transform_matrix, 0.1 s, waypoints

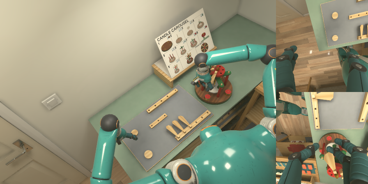R 411 -134 243, -9 -15 -98, 96 25 -13, 29, tips 0 -16 146, 12 41 146, -12 19 147. L 270 418 314, 1 1 -100, 0 -100 -1, 126, tips 0 75 145, 12 -74 147, -12 -74 147. Base. Camera -156 355 1286, 57 -10 -82, -37 -92 -14
right matrix: -0.268 0.959 -0.094 0.411 0.956 0.252 -0.152 -0.134 -0.122 -0.131 -0.984 0.243; gripper: 0.029; thumb: 0.000 -0.016 0.146; index: 0.012 0.041 0.146; middle: -0.012 0.019 0.147
left matrix: 1.000 0.000 0.006 0.270 0.000 -1.000 0.007 0.418 0.007 -0.007 -1.000 0.314; gripper: 0.126; thumb: 0.000 0.075 0.145; index: 0.012 -0.074 0.147; middle: -0.012 -0.074 0.147
base: 0.000 0.000 0.000

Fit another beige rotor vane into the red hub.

right matrix: 0.324 0.934 -0.150 0.361 0.933 -0.342 -0.114 -0.053 -0.158 -0.103 -0.982 0.207; gripper: 0.028; thumb: 0.000 -0.017 0.146; middle: -0.012 0.020 0.147
left matrix: 1.000 0.000 0.000 0.270 0.000 -1.000 0.000 0.418 0.000 0.000 -1.000 0.314
base: 0.000 -0.001 0.000
